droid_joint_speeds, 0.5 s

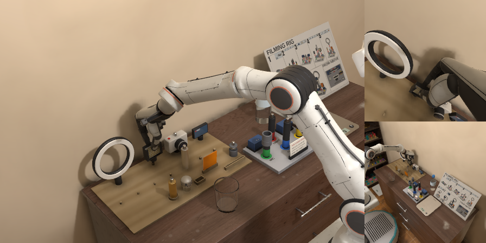R joints -12 35 81 -25 32 16, 810 156 902, 3 0 -100, 100 1 3, 0, tips 22 51 174, 23 81 176, 10 64 90, -14 60 80, -31 59 72. Torso joints 442. Base. Camera -320 829 1862, 67 -49 -55, -62 -78 -7

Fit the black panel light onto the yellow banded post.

[0.19, -0.38, 0.15, 0.25, 0.21, -0.49, 1.00, 0.000, 0.000, 0.000, 0.000, 0.000, 0.000, 0.000, 0.000, 0.000, 0.000, 0.000, 0.000, 0.000, 0.000, 0.000, 0.000, 0.000, 0.000, 0.000]
